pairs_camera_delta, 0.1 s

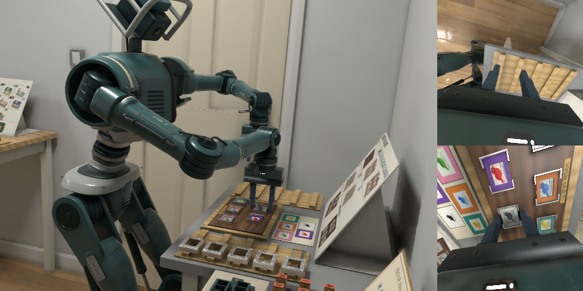R 128 180 1277, -6 97 22, -95 -12 28, 43. L 133 48 1523, -6 97 23, 95 12 -27, 43. Base. Camera 1282, 6 -97 -22

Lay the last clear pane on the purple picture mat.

R: position x=+1 y=-11 z=-5 | L: rotation rx=-0.1 ry=+0.0 rz=+0.0
